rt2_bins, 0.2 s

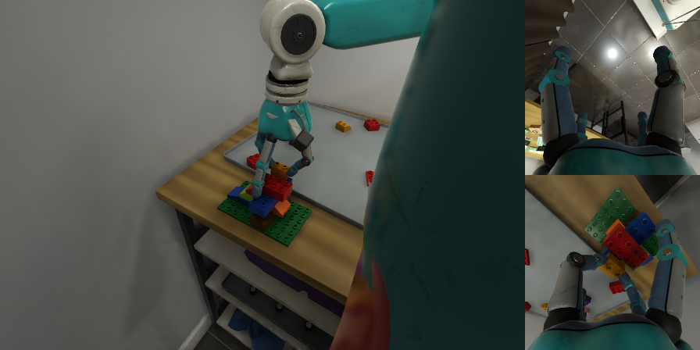R 279 -389 98, 0 0 -100, 100 -4 0, 25, tips 0 -18 122, 75 0 122, 0 20 122, -75 0 122. L 99 518 185, 0 0 -100, 0 -100 0, 126, tips 0 73 123, 73 0 123, 0 -73 123, -73 0 123. Base. Head -58 40. Camera 120 -72 375, 41 -65 -64, -85 -53 0

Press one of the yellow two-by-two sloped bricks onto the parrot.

0 128 129 124 128 128 128 234 128 128 128 128 128 128 128 128 128 128 128 128 128 128 128 128 128 128 0 128 128 128 128 128 128 128 128 128 128 128 128 128 128 128 128 128
